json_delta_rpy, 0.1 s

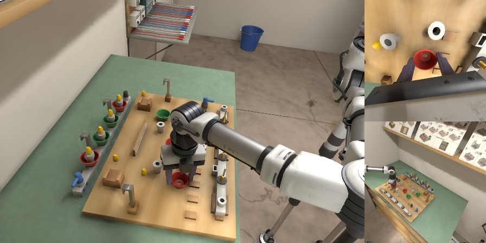R 659 158 48, 0 0 -100, -92 -38 0, 53. Base. Camera 638 628 652, 5 -77 -64, -99 -14 9

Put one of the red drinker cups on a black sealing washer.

{"arm": {"position": {"x": -2.9, "y": -0.8, "z": 15.0}, "grip": 0.40}}
